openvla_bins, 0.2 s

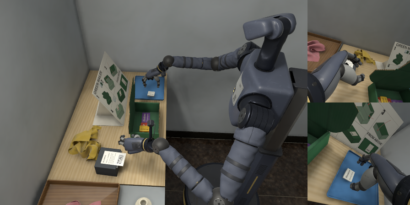R -15 -115 1645, 0 72 69, -99 -11 11, 70, tips 15 4 124, 24 89 126, 6 89 125, -10 40 66, -22 39 59. L -122 169 1196, -25 -11 96, 95 -20 22, 30, tips 15 -25 124, 23 -69 125, 7 -69 125, -10 -41 66, -21 -39 59. Base. Camera 1949, 1 -72 -69

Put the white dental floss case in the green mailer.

127 136 136 128 128 128 175 128 132 128 128 126 128 128 126 128 128 128 128 128 128 128 128 128 128 128 128 128 80 128 128 128 128 128 128 128 128 128 128 128 128 128 128 128 128 128 128
